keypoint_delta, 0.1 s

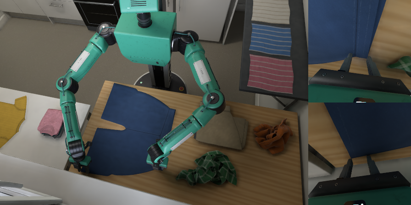R -531 1177 140, -11 88 -46, 97 0 -23, 42. L -87 1171 156, -4 98 -17, 97 0 -24, 42. Base. Camera 1984, -9 90 43, 100 9 0

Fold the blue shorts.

R500501499 L500501500 B500500500
